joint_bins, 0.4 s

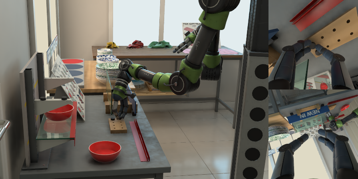R joints 86 -6 139 55 -107 -146, 275 -432 264, 64 55 -53, -46 83 31, 25, tips 0 -22 145, 12 21 146, -12 20 146. L joints -34 15 81 -40 -103 -83, 504 19 1, 0 0 -100, 35 94 0, 11, tips 0 14 145, 12 -13 147, -12 -13 146. Torso joints 635. Base. Camera 130 1567 591, 19 -94 -28, -98 -20 2

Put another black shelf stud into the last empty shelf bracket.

128 128 128 128 128 128 51 128 128 128 128 128 128 128 128 128 142 128 164 121 112 92 0 128 128 128 128 128 128 128 128 128 128 128 128 128
